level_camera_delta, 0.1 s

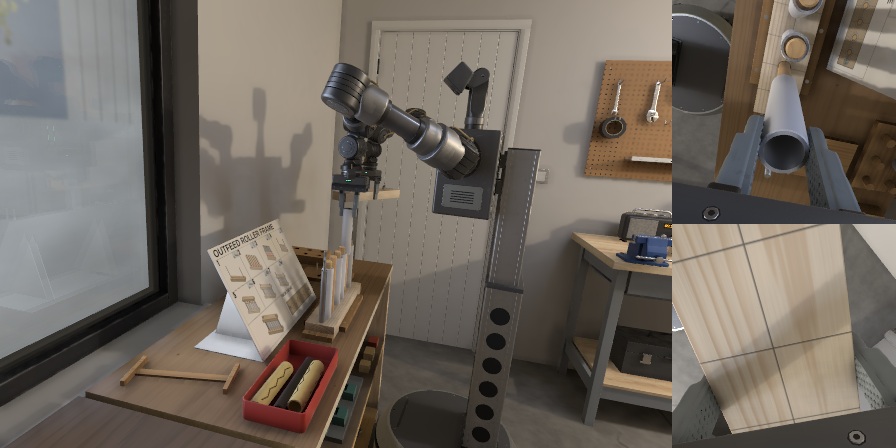R 163 254 1827, 0 100 0, -68 0 74, 85. L 54 236 1258, 0 100 0, -97 0 26, 32. Camera 545, 1 21 98, 100 -6 0

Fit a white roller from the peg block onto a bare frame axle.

R500498500500500500490 L500553500500500500491
